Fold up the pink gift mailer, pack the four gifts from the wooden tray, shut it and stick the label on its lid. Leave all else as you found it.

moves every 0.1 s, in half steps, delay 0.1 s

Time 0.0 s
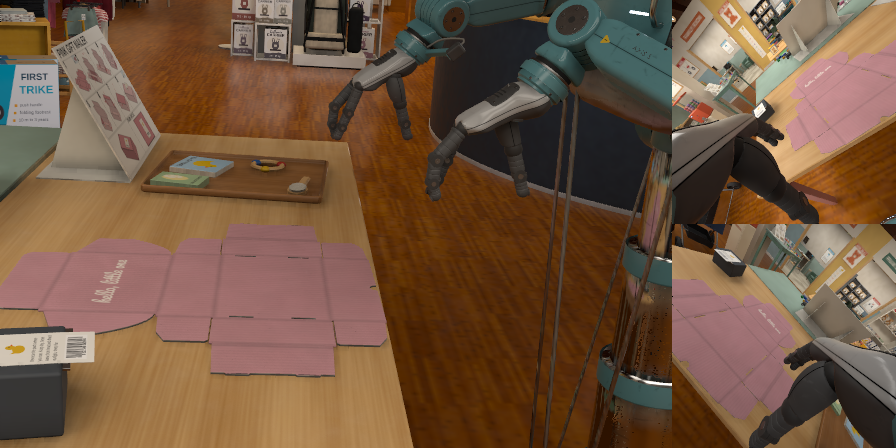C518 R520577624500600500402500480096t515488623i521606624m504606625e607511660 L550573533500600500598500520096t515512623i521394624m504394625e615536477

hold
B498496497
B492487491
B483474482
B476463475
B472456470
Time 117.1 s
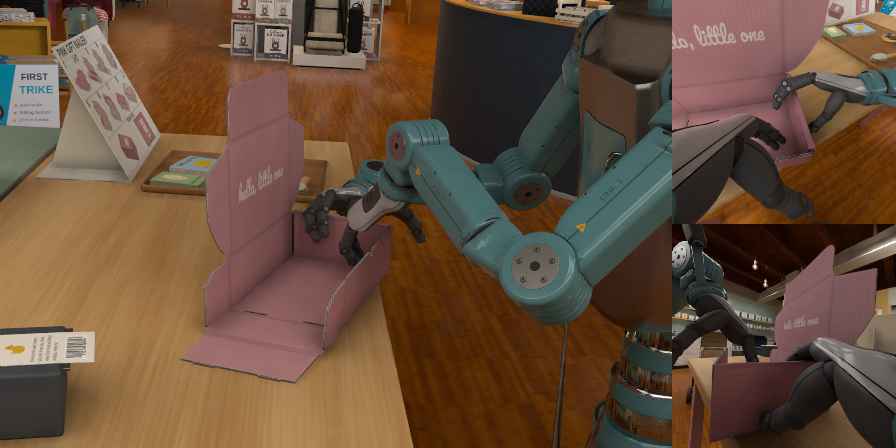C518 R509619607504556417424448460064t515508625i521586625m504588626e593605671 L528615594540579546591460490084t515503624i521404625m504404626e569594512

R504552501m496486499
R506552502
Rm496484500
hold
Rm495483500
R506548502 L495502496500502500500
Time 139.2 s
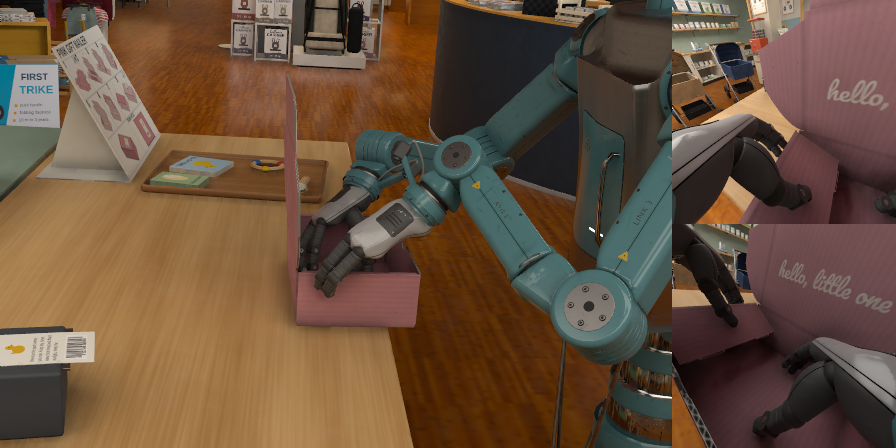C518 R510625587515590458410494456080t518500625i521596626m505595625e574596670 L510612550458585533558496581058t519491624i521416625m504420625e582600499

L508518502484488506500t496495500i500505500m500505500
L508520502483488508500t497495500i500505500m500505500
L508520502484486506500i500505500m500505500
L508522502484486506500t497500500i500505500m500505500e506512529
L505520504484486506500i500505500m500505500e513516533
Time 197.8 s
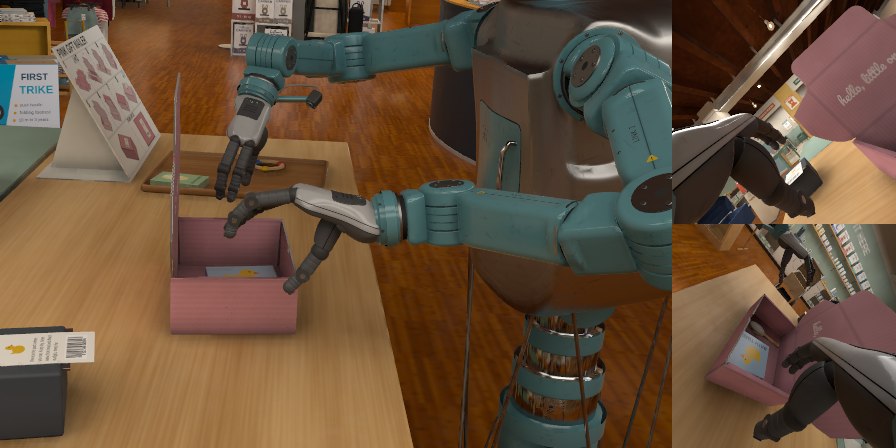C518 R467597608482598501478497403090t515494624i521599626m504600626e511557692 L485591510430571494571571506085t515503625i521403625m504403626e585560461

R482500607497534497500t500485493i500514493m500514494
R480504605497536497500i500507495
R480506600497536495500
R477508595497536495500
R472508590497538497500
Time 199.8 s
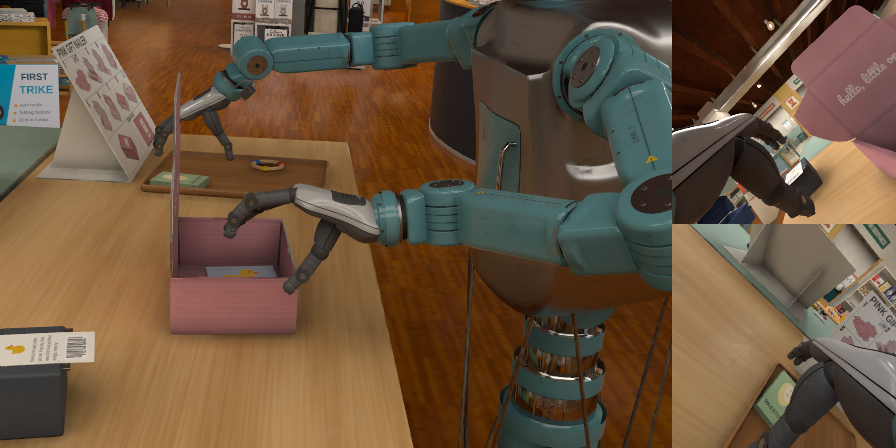C518 R437609697499600501400499504096t515478617i521615618m504616619e532553715 L485591510430571494571571506085t515503625i521403625m504403626e584561461

R477510550498526499500
R490506520
hold
R500500500
hold
R496518501
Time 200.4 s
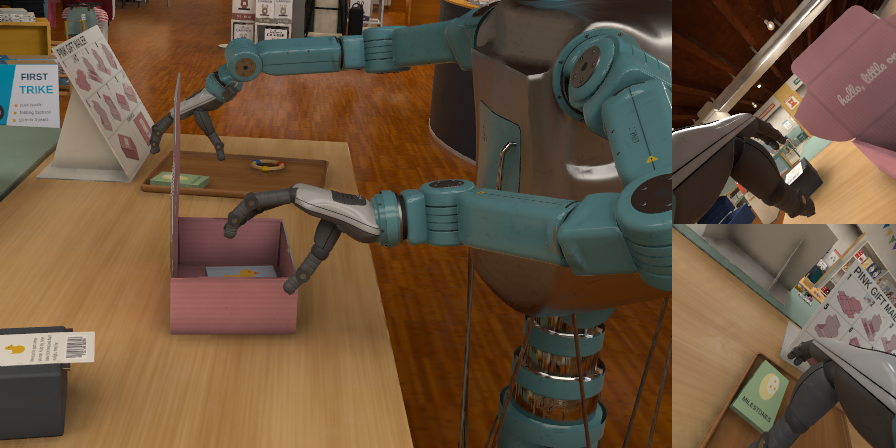C518 R433611705500600500402500519096t515478617i521615618m504616619e529555712 L485591510430571494571571506085t515503625i521403625m504403626e584561461

R491542504
R491552504
R493546502500502500500e487512486
R498534501
R498524499
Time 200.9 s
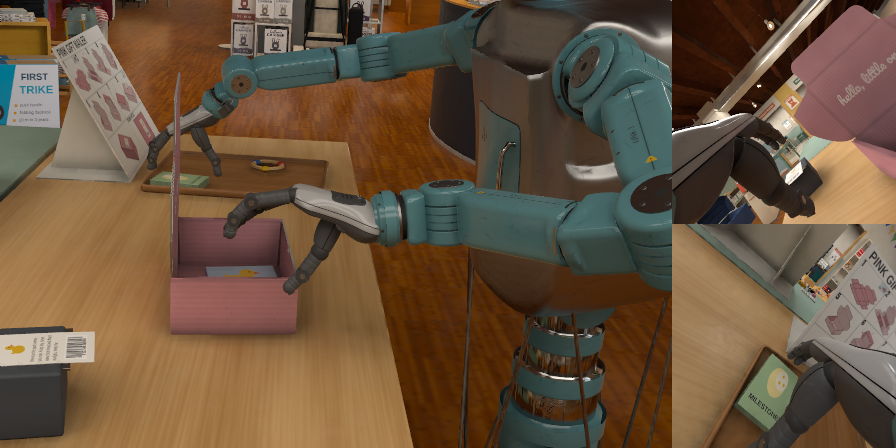C518 R431621706500600500402500519096t515478617i521615618m504616619e526558709 L485591510430571494571571506085t515503625i521403625m504403626e584560461

R499518502
hold
hold
Ri500501500
Rm500500501
R502500501t500505503i500496503m500496503
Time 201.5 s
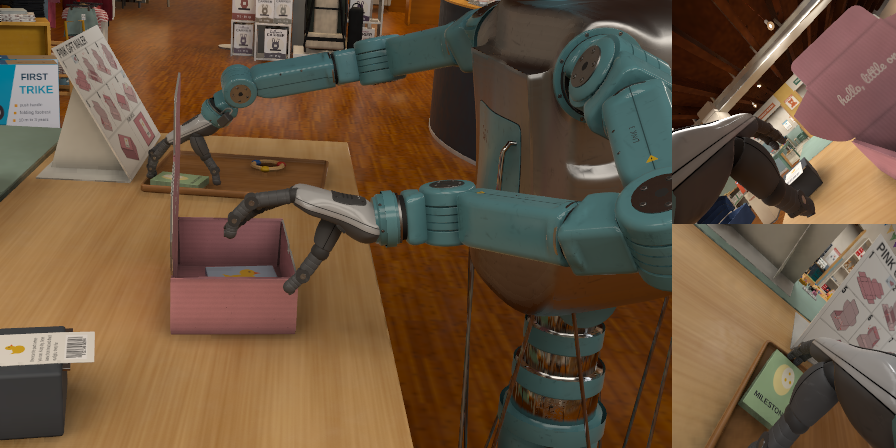C518 R431624706500600500402500519096t515478617i521615618m504616620e526559708 L485591510430571494571571506085t515503625i521403625m504403626e584560461

R504500499i500495503m500495503
R508500500500500500500i500493503m500494503
R512502501i500492504m500495503
R512502501501500502500t500504503m500501500
R513504499501500504500i500502499m500502499
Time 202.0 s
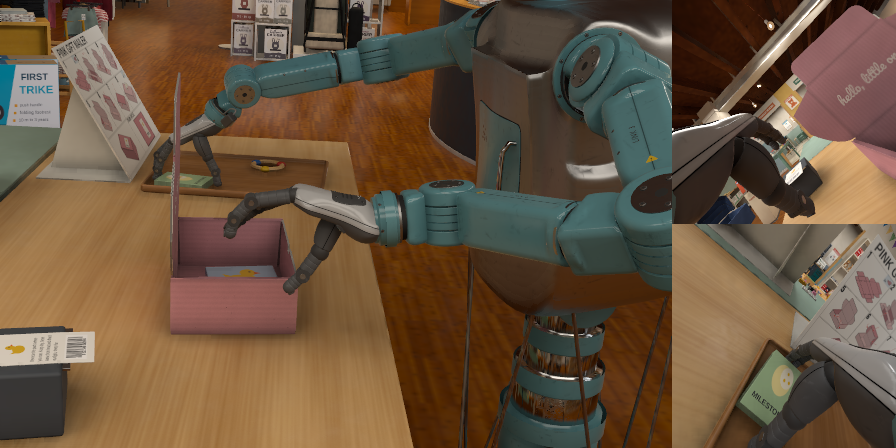C518 R433624706499600500402499520096t515483620i521609623m504609624e527559710 L485591510430571494571571506085t515503625i521403625m504403626e584560461

R512504501t500505502
R508502502t500507502
R504502501t500505502
Rt500503501
hold
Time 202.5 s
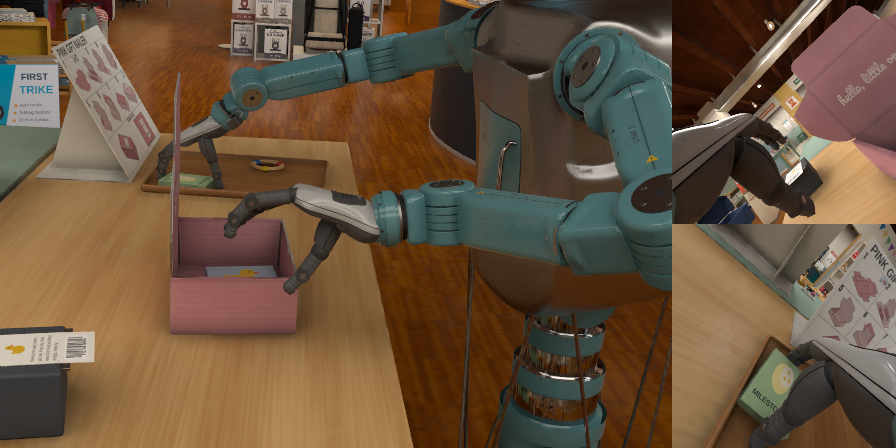C518 R435625707497600500402497520096t515489623i521611621m504611623e530559712 L485591510430571494571571506085t515503625i521403625m504403626e584560461

Rt500502501
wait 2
Rt500506501
Rt500502501
Rt500501500
hold
Rt500504501
Rt500500501
hold
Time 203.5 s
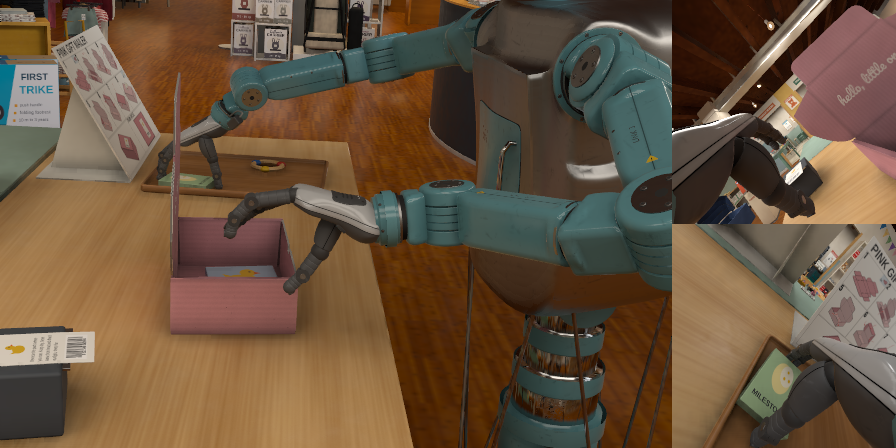C518 R435625707498600500402498520096t515491624i521611621m504611623e530559712 L485591510430571494571571506085t515503625i521403625m504403626e584560461

Rt500501500
Rt500505501
hold
hold
hold
Rt500501500
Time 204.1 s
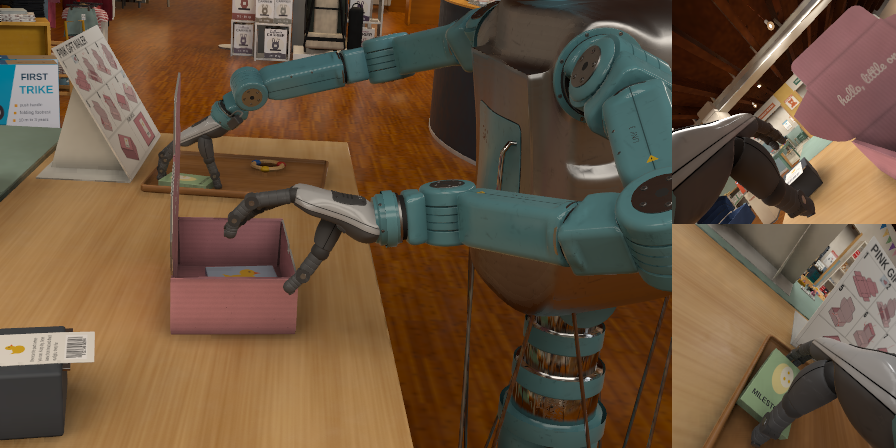C518 R435625707498600500402498520096t515493624i521611621m504611623e530559712 L485591510430571494571571506085t515503625i521403625m504403626e584560461

Rt500496499
Rt500498499i500497501m500498500
Rt500504501i499494502m500496501
Rt500511502i499491503m500494501
Rt501517504i500488505m500491503
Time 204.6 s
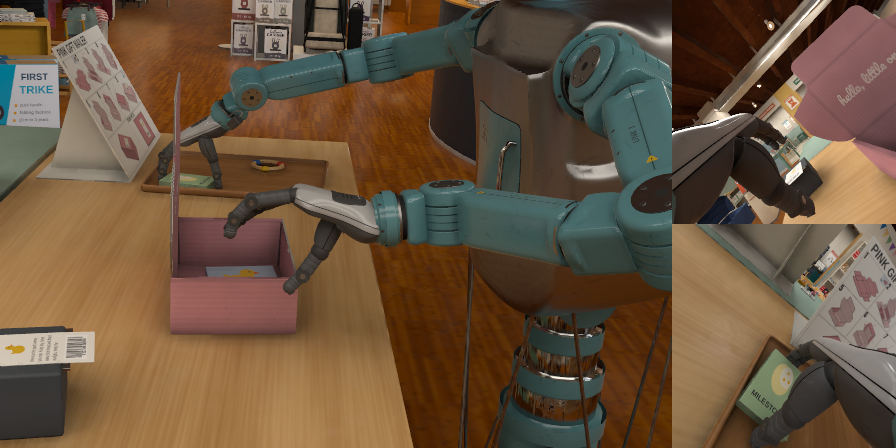C518 R435625707498600500402498520096t515491624i521608622m504609623e530559712 L485591510430571494571571506085t515503625i521403625m504403626e584560461

Ri500490504
R499494502t501517503i500487504m500493502
R500486500
R505472497
R512460493
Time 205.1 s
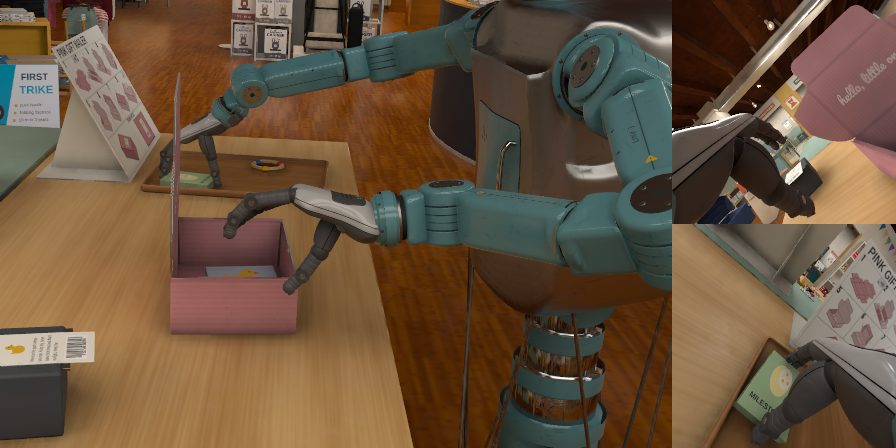C518 R435623707498600500402498520096t515493625i521606624m504605625e530558712 L485591511430571494571570506085t515503625i521403625m504403626e584561461

R517452490
R520452489
R513468491
R505488495
hold
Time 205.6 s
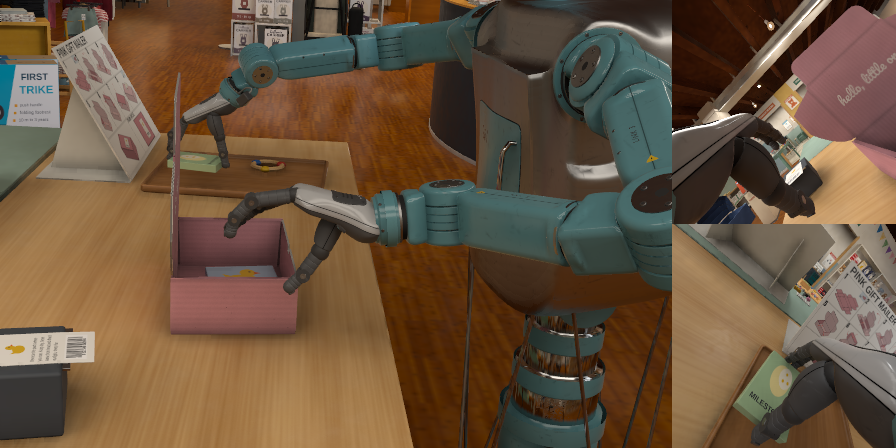C518 R439612704497600500402497520096t515493625i521606624m504605625e535553716 L485591510430571494571571506085t515503625i521403625m504403626e584560461

hold
R504472485500492500500
R511448468500482500500
R518454451500474500500
R523474440500468500500
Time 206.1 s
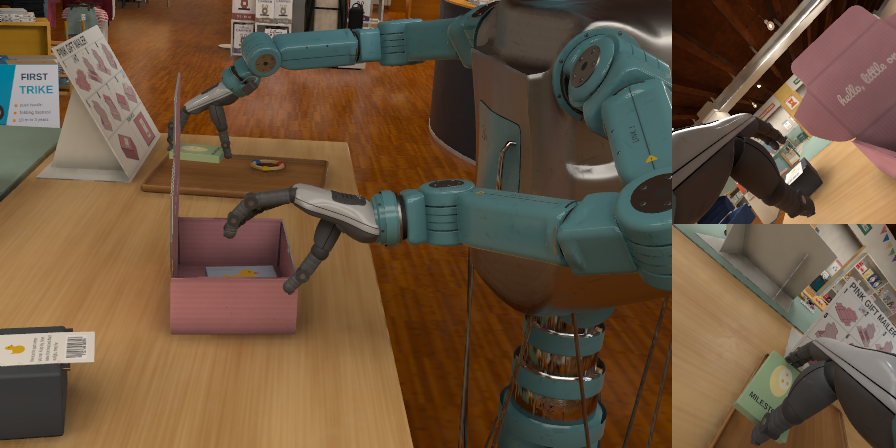C518 R441606700497600500401497511096t515493625i521606624m504605625e536551717 L485591510430571494571571506085t515503625i521403625m504403626e584560461

R525486434500464500500
R525488434500464500500
R523486434500464500500
R523486434498464499500
R523486434498464499500
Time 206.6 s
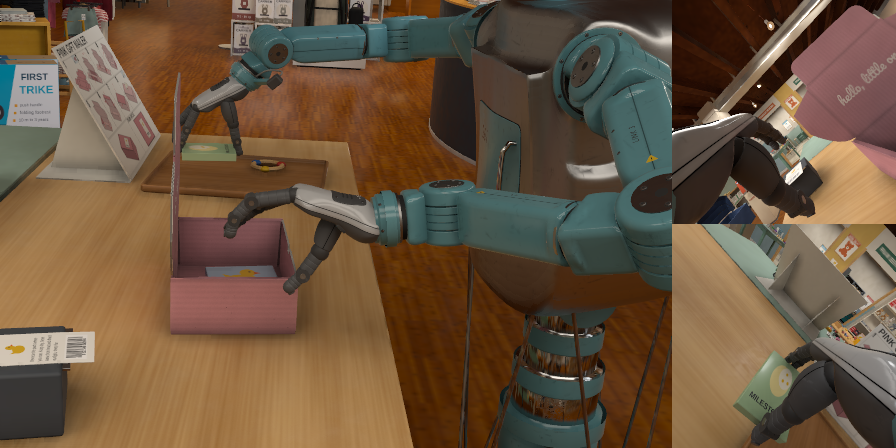C518 R448601682497600500403497478096t515493625i521606624m504605625e538550719 L485591510430571494571571506085t515503625i521403625m504403626e584560461

R525486434500464500500e492494498
R525486434500466500500
R523486434498466499500
R524486432498464499500t499517502i499488503m501494500
R526486432500464500500
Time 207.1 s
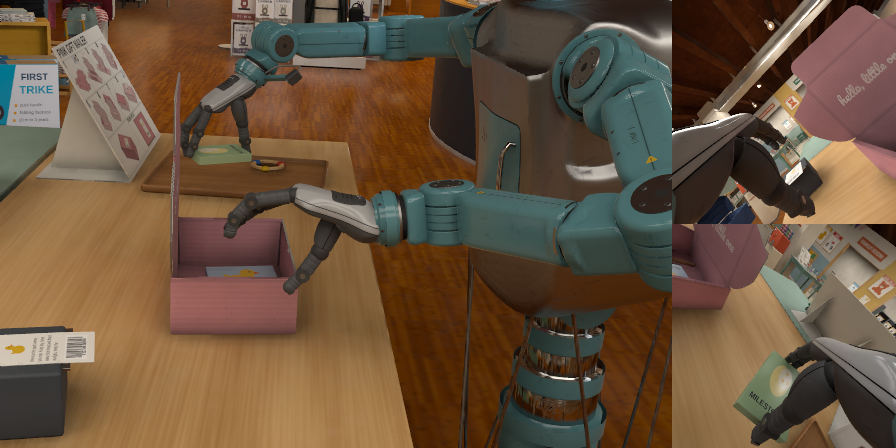C518 R454598664497600498415497447096t515493625i521606624m504605625e536549718 L485591510430571494571571506085t515503625i521403625m504403626e584561461

R524488430501464498500
R522488429501464498500
R521488427500466500500
R522490423498466499500t501517503
R523492419498464499500
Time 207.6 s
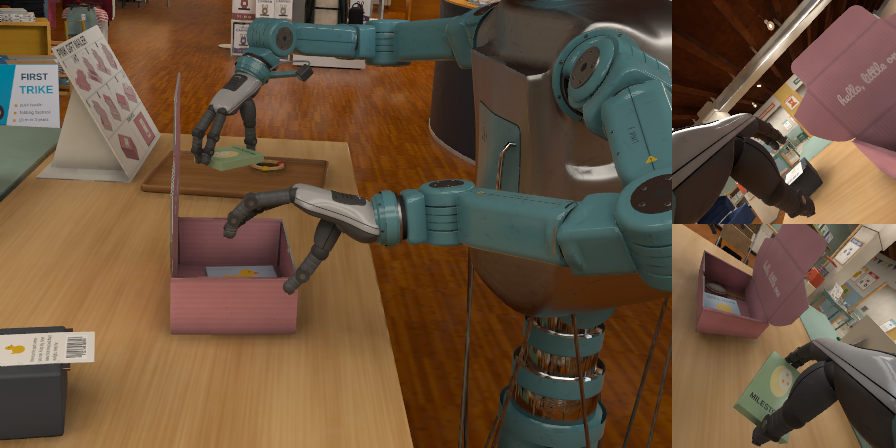C518 R460594644498600498437497422096t514494624i521605624m504605625e529552713 L485591510430571494571571506085t515503625i521403625m504403626e584561461

R520494414500464500500e457506463
R520494410500464500500
R519494406500466500500
R518498401498466499500
R517500399498466499500
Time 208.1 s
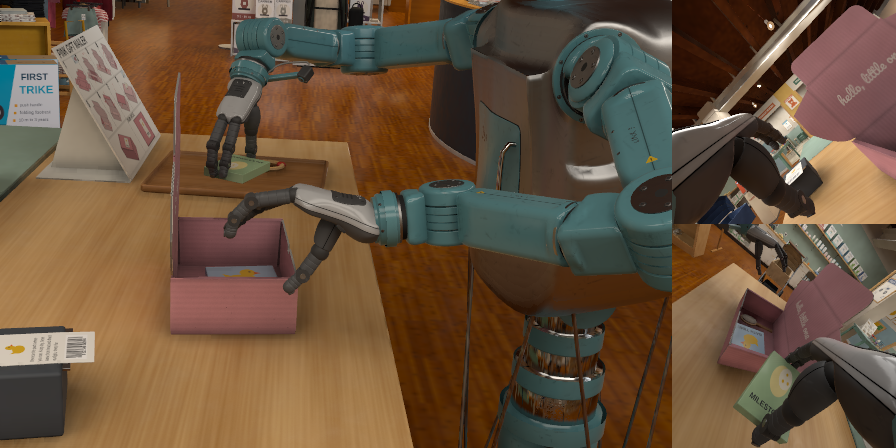C518 R466593620499600498466497406096t514493624i521605624m504605625e517555702 L485591510430571494571570506085t515503625i521403625m504403626e584561461

R515500398500466500500
R515498398500466500500t502518503i499489503m500495501
R517500399500466500500e458500415
R517500399499466502500
R517498399499466502500
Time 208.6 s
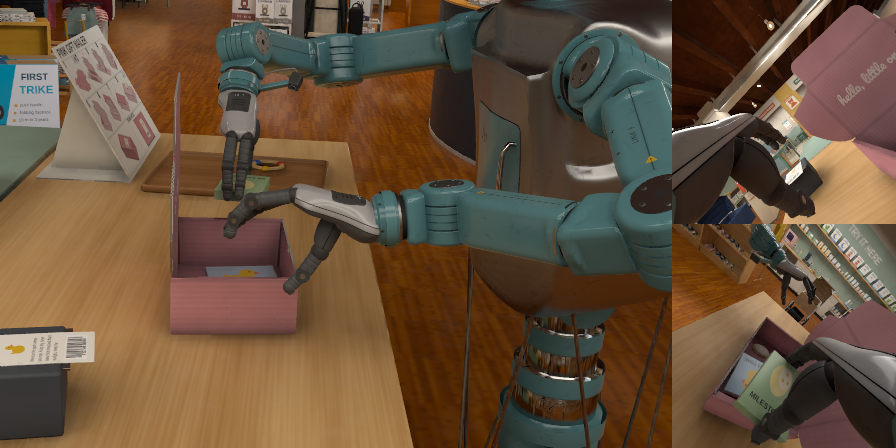C518 R470593592500600497498497400096t515494625i521606624m504605625e504557681 L485591510430571494571570506085t515503625i521403625m504403626e584561461

R515498404498468499500
R509500440498480499500
R504500480
hold
hold
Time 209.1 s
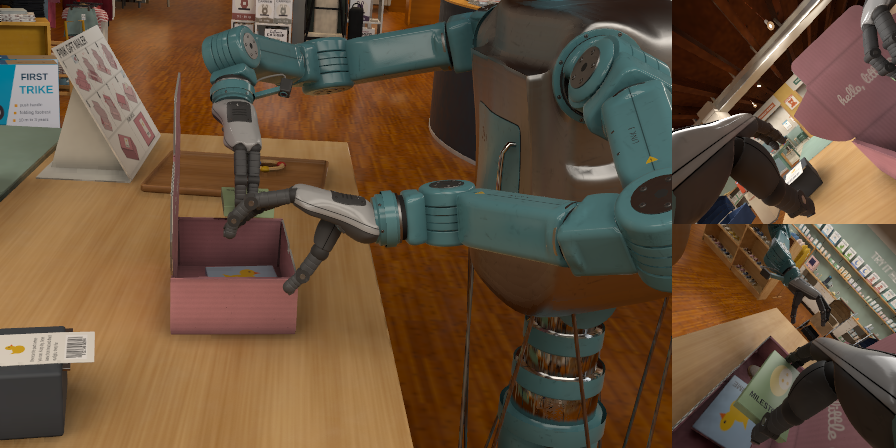C518 R473593576501600497517497402096t516494625i521606624m504605625e499557662 L485591511430571494571571506085t515503625i521403625m504403626e584561461

hold
hold
R500536500
R500572500t499517503m500494501
R500586500
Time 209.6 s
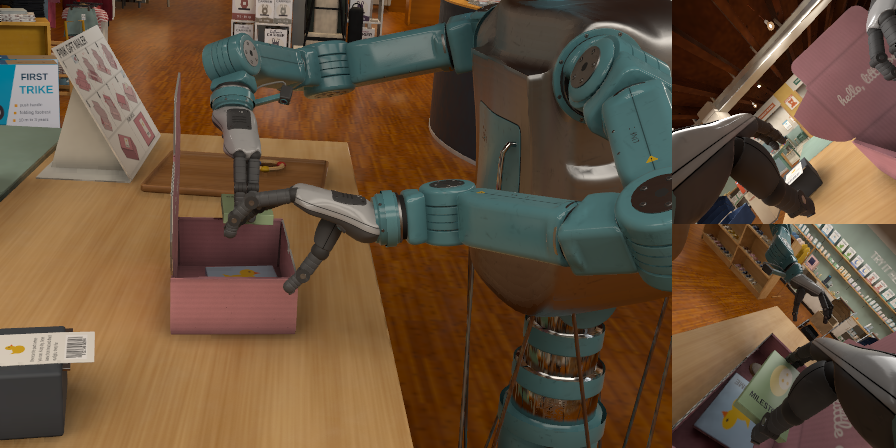C518 R473598576501600497517497402096t516494625i521606624m504605625e500559662 L485591510430571494571571506085t515503625i521403625m504403626e584561461

R500582500e511532497
R502574501
R500560500
R500546500 L500500500
R500532500
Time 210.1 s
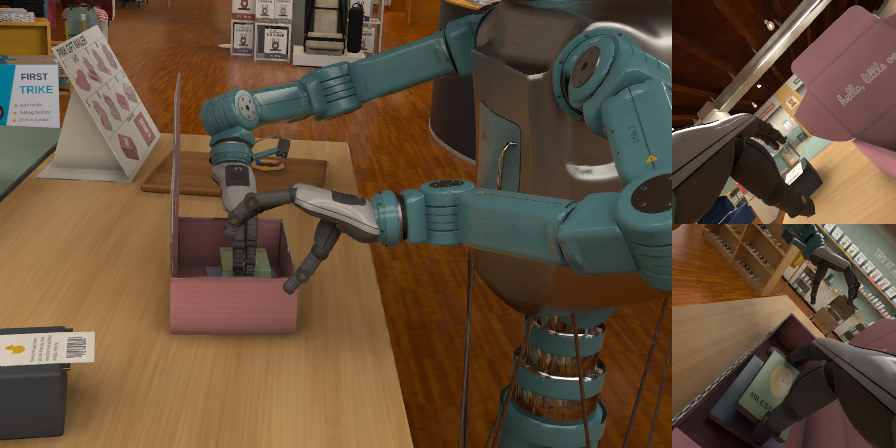C518 R473618576501600497517496402096t514493625i521606624m504606625e503568661 L485591510430571494571570506085t515503625i521403625m504403626e584561461

R500518500t501518503
R500504500502500501500
hold
hold
Rt500513502i500491503m500495500
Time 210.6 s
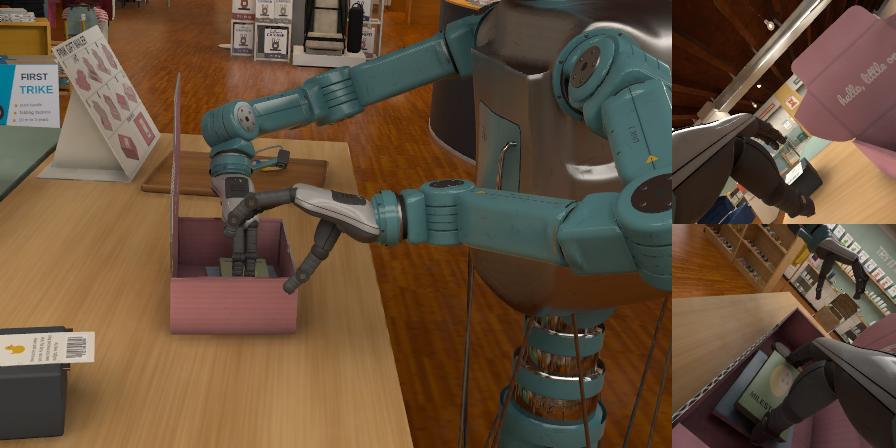C518 R473621576501600497517497401096t515494625i521606624m504606625e504570661 L485591510430571494571571506085t515503625i521403625m504403626e584560461

R500498500t500504501i500497501m500498500
R500496500t500499500i500500499m500501500
R500488500t500499500i500501499m500502500
R500456500t501500500i500505497m500503499
R500422500t500499500i500508497m500503499
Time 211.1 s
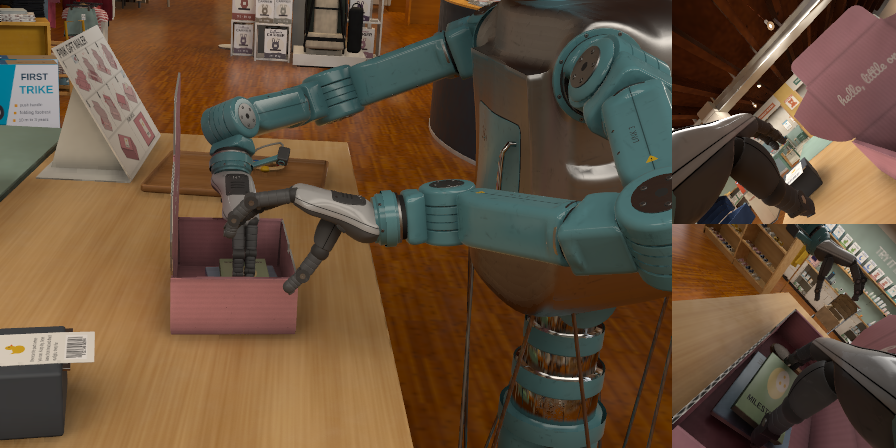C518 R473619576501600497517497401096t515492624i521604625m504607625e504570661 L485591510430571494571571506085t515503625i521403625m504403626e584560461

R500408506500502500500t500493497i500509496m500504498
R499412516500506500500t500493497i500504498m500502499e488456526
R498440549500516500500i500499500e501468556
R499472583501524498500e517486586
R500494602501530498500e532498601
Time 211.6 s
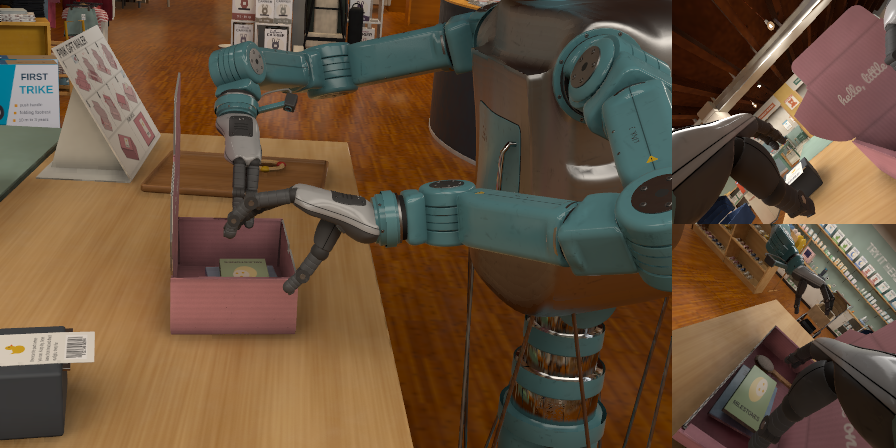C518 R473599584500600497509497400096t515485621i521606624m504611623e501560668 L485591510430571494571571506085t515503625i521403625m504403626e584560461

R499504604501530498500t500499500e540498599
R499508604501530498500
R499508604500532500500i501505498
R499510606500532500500
R497508605501530498500
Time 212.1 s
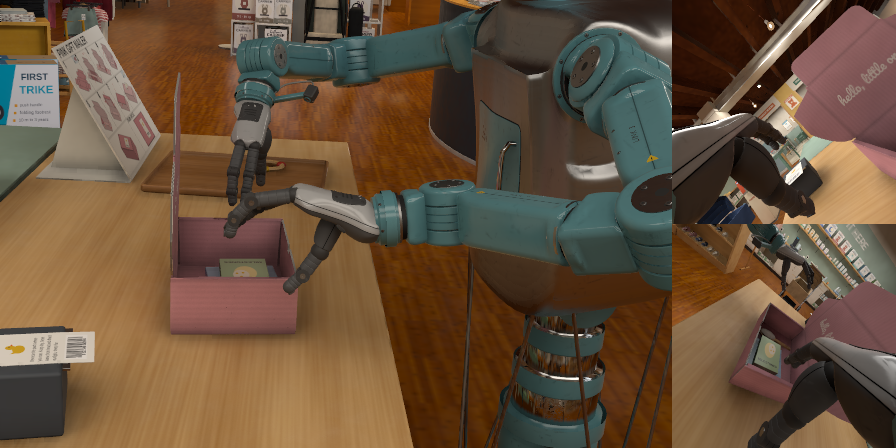C518 R473600612499600497479497402096t515484621i521606624m504611623e513559695 L485591510430571494571571506085t515503625i521403625m504403626e585560461

R497508603502530499500
R499508604502532499500
R499508604500532500500
R499508604500532500500
R497508603501530498500
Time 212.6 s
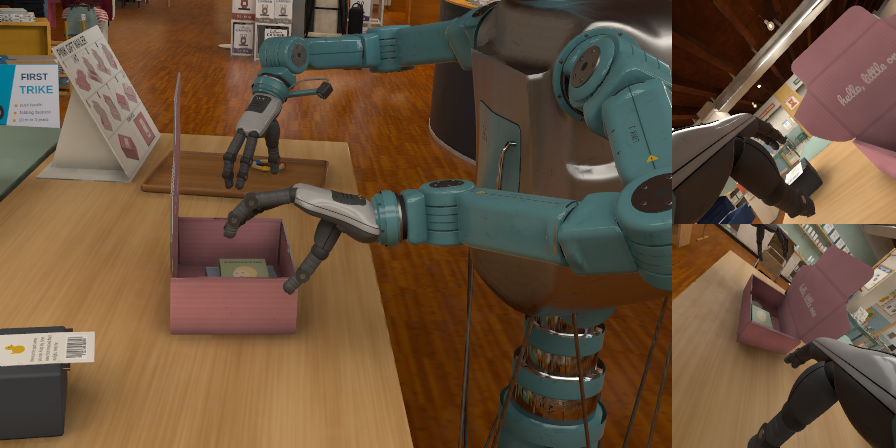C518 R472602641499600498452498413096t515483621i521607624m504611623e531555713 L485591510430571494571571506085t515503625i521403625m504403626e585560461

R497508605501530498500
R499508606502532501500
R499508604502532501500
R499508604501532498500
R497508603501532498500
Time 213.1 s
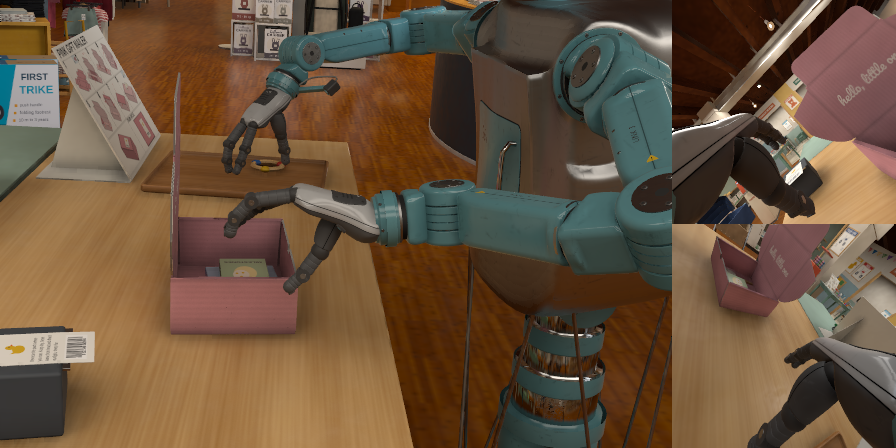C518 R472604669499600498428498431096t515483621i521607624m504611623e548546723 L485591510430571494571571506085t515503625i521403625m504403626e585560461

R497508603500532500500
R499508604502530501500
R499508606502530501500
R499508606501532498500
R499508606501532498500
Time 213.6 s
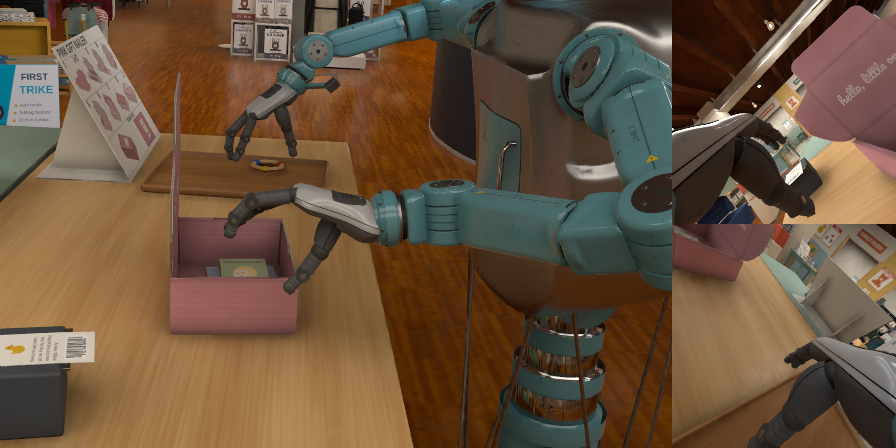C518 R472606698499600499411499455096t515483621i521607624m504611623e558537727 L485591510430571494571571506085t515503625i521403625m504403626e585560461

R499508604502532501500
R497508603502532501500
R499508604502532499500e508504502
R499508604502530499500
R497506603500530500500
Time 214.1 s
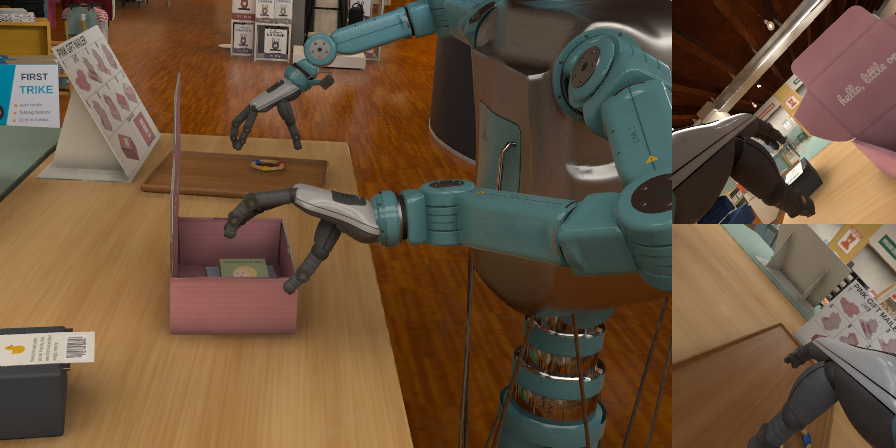C518 R471608726500600499401500483096t515483621i521607624m504611623e562535727 L485591510430571494571570506085t515503625i521403625m504403626e584560461

R499508606500532500500
R499508598502530501500
R499506560502518501500
R500502521
hold
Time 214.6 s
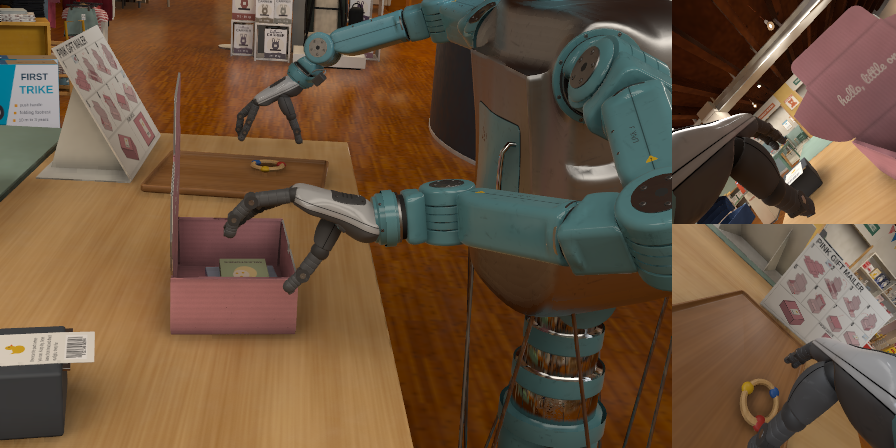C518 R471610748500600499400500506096t515483621i521607624m504611623e559538727 L485591510430571494571571506085t515503625i521403625m504403626e584561461

hold
R500514500500508500500t500504502i500496502m500497502
R499528502500514500500t500507503i500494502m500494502
R499532504500512500500
R499532504500510500500t500505502i500496501m500494501
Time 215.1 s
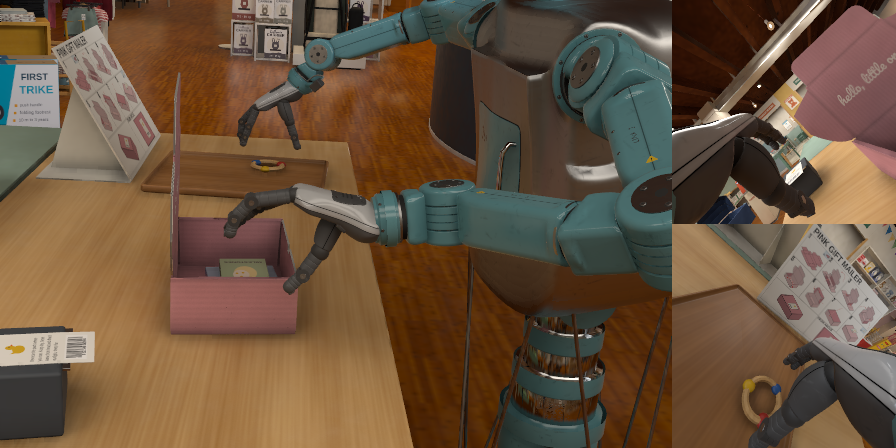C518 R471614748500600499401500512096t515488623i521603625m504606625e559538727 L485591510430571494571571506085t515503625i521403625m504403626e584561461

R499530502i500495500m500495500
R500528500t500503501m500495500
R500528500t500505501i500497500m500496500
R500526500t500505500i500496500m500495500
R500524500i500496500m500495500
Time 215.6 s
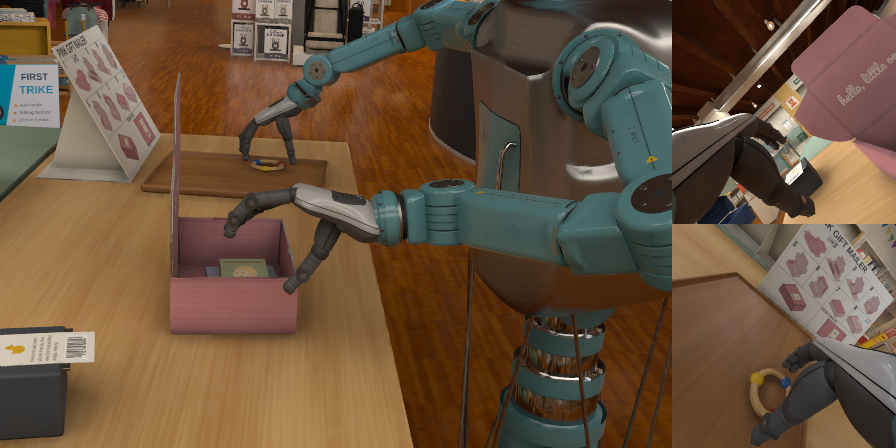C518 R471622749500600499401500515088t515495625i521596626m504599625e556541726 L485591510430571494571571506085t515503625i521403625m504403626e584561461

R500522500t500503500i500497500m500495500
R500514500t500504500i500497500m500495500
Rt500504500i500496500m500495500
R502508501501500498500t500504500
Rt500505500i500496500m500495501
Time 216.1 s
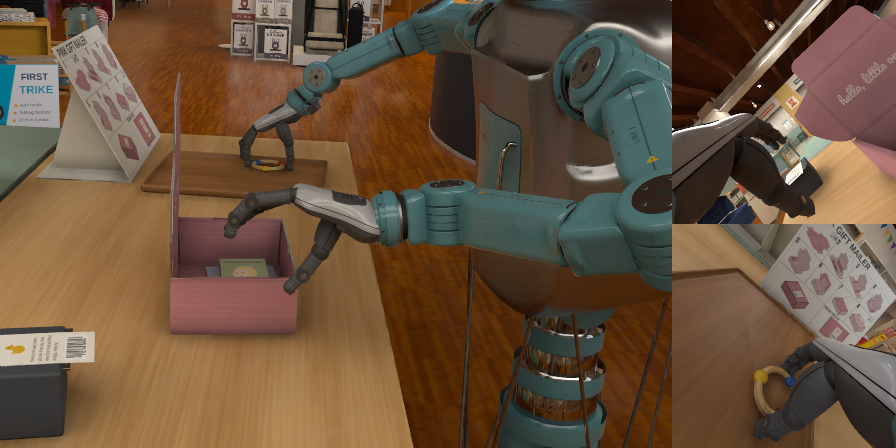C518 R471624749499600500401499515078t515499624i521590626m504593625e555543726 L485591510430571494571571506085t515503625i521403625m504403626e584560461

Ri500496500m500495501
R502508499t500505500i500496500m500495500
Rt500501500i500501500m500495500
Rm500495500
Rm500495500
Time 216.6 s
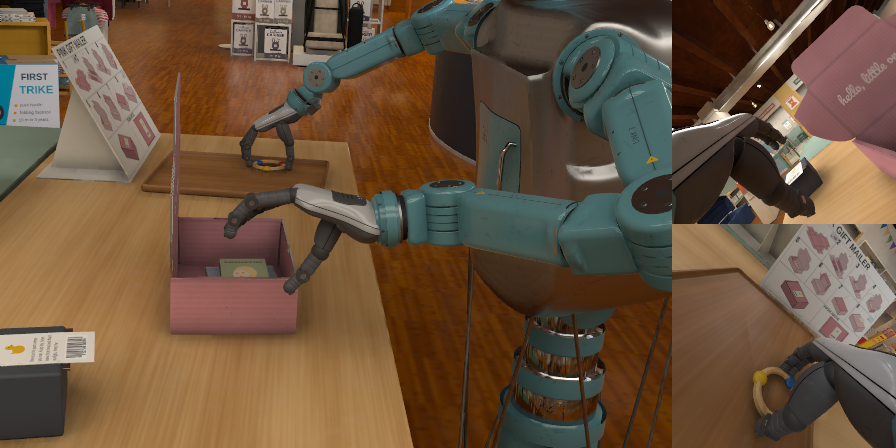C518 R471624749499600500401499515073t515501624i521588626m504590625e555543726 L485591510430571494571571506085t515503625i521403625m504403626e584561461

Rt500505501i500498500m500499501
Rt500511501i500494500m500498500
Rt500516500i500491500m500497500
R500506500m500496500
R500492500t500515500i500492500m500495500
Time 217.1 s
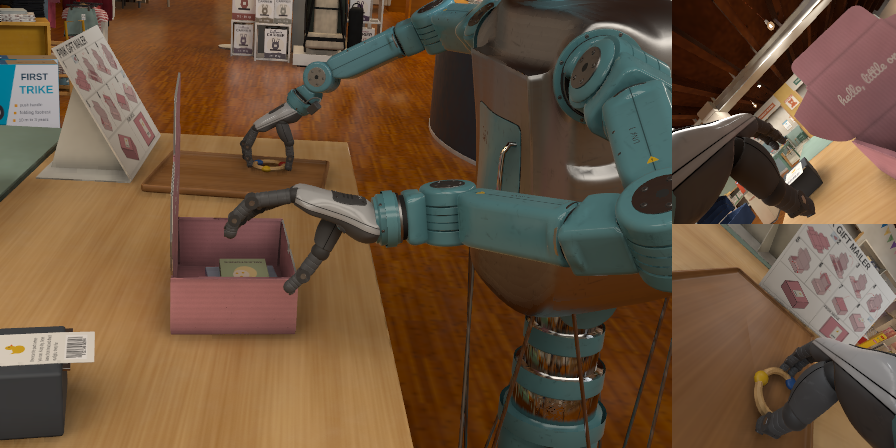C518 R471624749499600500401499515069t515503624i521586626m504589625e555543726 L485591510430571494571571506085t515503625i521403625m504403626e584561461

R501472498i500491500m500494500
R501440498
R501422488
R499430458500498500500
R500450427
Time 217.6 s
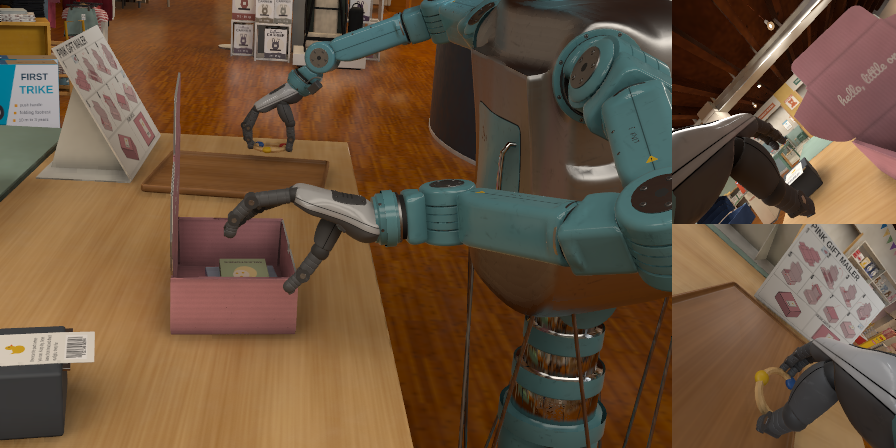C518 R471612747500600500401500515069t515504624i522586626m504588625e559538727 L485591510430571494571571506085t515503625i521403625m504403626e584561461

R500472406500496500500
R501486396498494499500
R500494392498494499500t501512499i499491499m500493500
R500494392500494500500t501511498i500491498m500492499
R500496413t499500500i500496500m500497500
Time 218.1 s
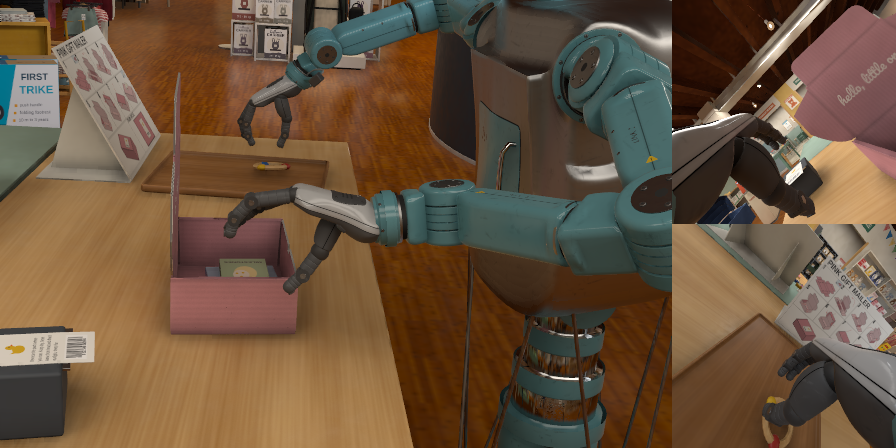C518 R471606720500600500401500511042t516520624i521574625m504580625e563533727 L485591510430571494571571506085t515503625i521403625m504403626e584561461

R500498456t499501501i500497501m500496501
R501500490498500499500t499501501i500498501m500496501
Ri500496500m500495500
Rt500505500i500495500m500494500
R500500500t500505500i500495500m500495500
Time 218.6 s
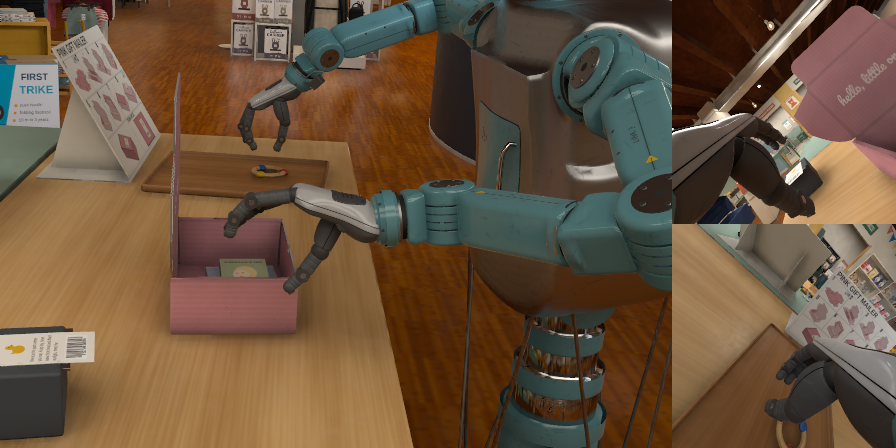C518 R471605712500600500400500510032t515524625i521568625m504573625e562533727 L485591510430571494571571506085t515503625i521403625m504403626e584561461

Rt500505500i500495500m500495500
Rt500505500i500495500m500494500
Rt500505500i500495500m500495500
Rt500505500i500495500m500495500
Rt500505500i500494500m500494500
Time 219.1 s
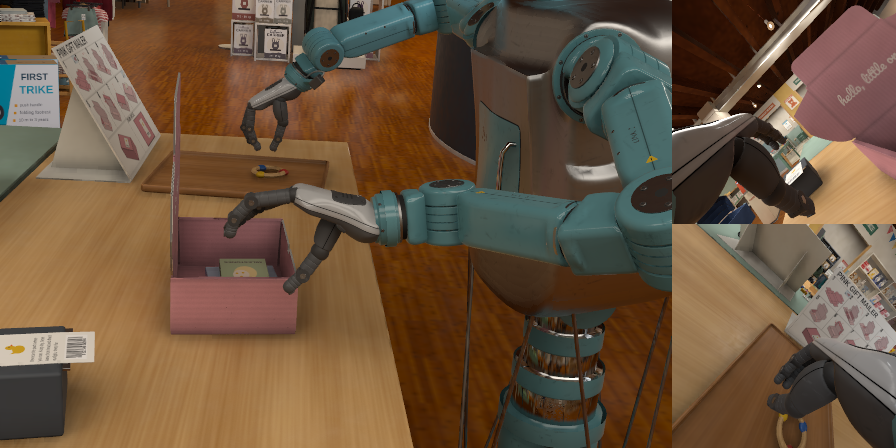C518 R471605712500600500400500510016t515531625i521560626m504564626e562533727 L485591510430571494571571506085t515503625i521403625m504403626e584561461

Rt500505500i500494500m500494500
Rt500505500i500494500m500494500
Rt500505500i500494500m500494500
R499502502500498500500t500498500i500503500m500501500
R501504519500484500500t500490500i500514501m500509500
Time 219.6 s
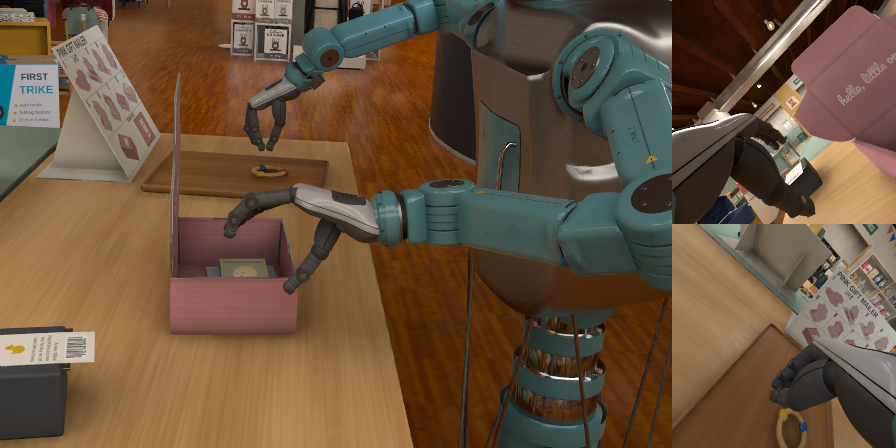C518 R471605712500600500400500509000t515539625i521552626m504556626e562533727 L485591510430571494571571506085t515503625i521403625m504403626e584561461

R504508537500470500500t500485500i500518500m500515500
R503510549500464500500t500482499i500519499m500516499
R503510549500462500500t500482500i500518499m500517500
R501508548502462501500t500482500i500518500m500518500
R501508548502462501500t500482500i500518500m500518500
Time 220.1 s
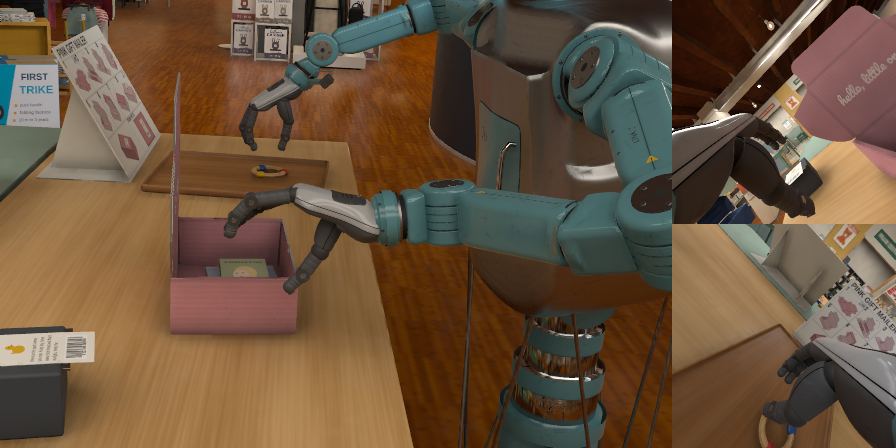C518 R472607722500600500402500481047t515516625i521578626m504578625e562534727 L485591510430571494571571506085t515503625i521403625m504403626e584561461

R501510546500462500500t500482500i500517500m500518500
R502512544500462500500t500485500i500513500m500514500
R502522538500466500500i500508500m500509500
R502530528500474500500
R502522515502486501500
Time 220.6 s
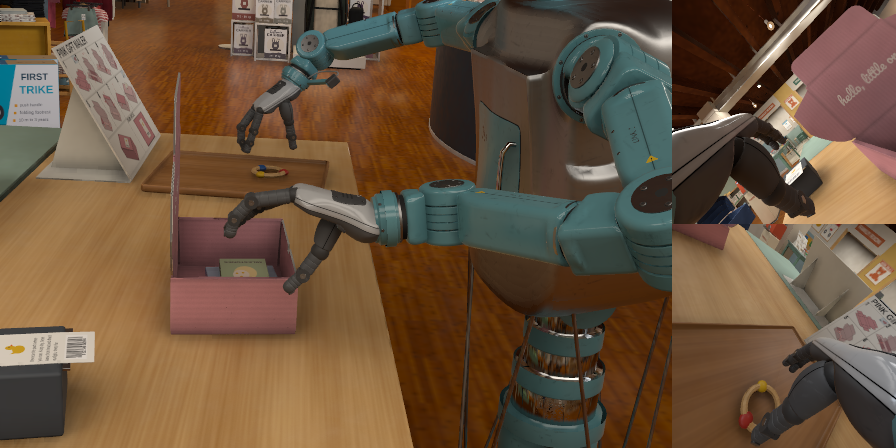C518 R472612734500600499413500451093t515493625i521601626m504601626e556540726 L485591510430571494571571506085t515503625i521403625m504403626e584560461

hold
hold
R500500500
R500506500
R502532501499500502500
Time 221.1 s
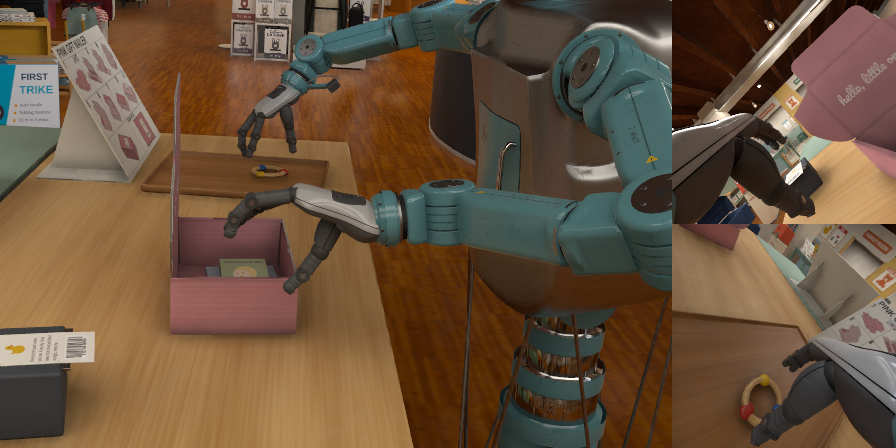C518 R472613735500600500415500447093t515493625i521600626m504601626e554542726 L485591510430571494571571506085t515503625i521403625m504403626e584561461

R502558501501500502500
R502558501501500502500
R500540500
R500520500
hold
